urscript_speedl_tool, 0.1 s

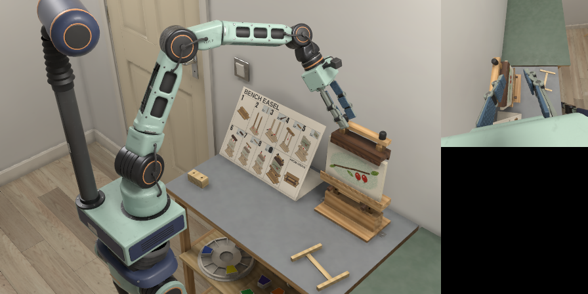R 338 887 1365, 51 80 -31, -53 1 -85, 50. Base. Camera 1350, -2 58 81, 100 4 0

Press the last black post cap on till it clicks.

speedl(in_tool([-0.025, 0.036, -0.031, 0.00, -0.03, 0.03]), a=5)
rq_move(162)
set_base([0.000, 0.000, 0.00])
